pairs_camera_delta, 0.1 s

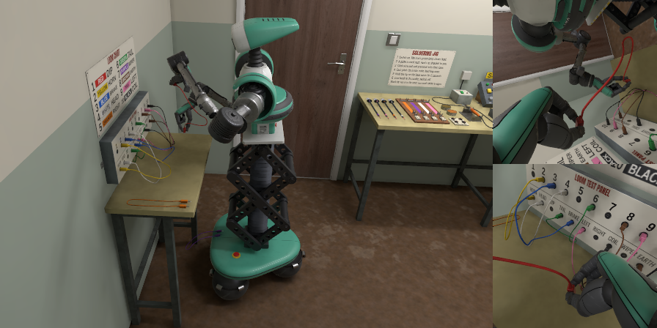R -310 -175 1846, 4 98 21, -96 10 -27, 0, tips 15 35 124, 17 56 125, 6 45 62, -10 42 56, -22 42 51. L -307 -345 1569, -67 23 70, -66 24 -71, 0, tips 17 -38 124, 16 -58 126, 6 -45 63, -10 -43 56, -22 -42 51. Base. Camera 1768, 4 -85 -52

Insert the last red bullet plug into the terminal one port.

R: position x=-3 y=-6 z=-4 rotation rx=+5.9 ry=-6.8 rz=-1.9 grip=-1 thumb thumb_x=+4 thumb_y=+26 thumb_z=-11 index index_x=+4 index_y=-25 index_z=-12 middle middle_x=+0 middle_y=-1 middle_z=+1 ring ring_x=+0 ring_y=+0 ring_z=+0 little little_x=+0 little_y=+0 little_z=+0 | L: position x=-3 y=+51 z=-13 rotation rx=-1.8 ry=-0.3 rz=-0.3 thumb thumb_x=+3 thumb_y=-28 thumb_z=-13 index index_x=+6 index_y=+30 index_z=-15 middle middle_x=+0 middle_y=+0 middle_z=+0 ring ring_x=-1 ring_y=+0 ring_z=+0 little little_x=+1 little_y=+0 little_z=+0 | base forward=+0 left=+0 turn_left=+0.0
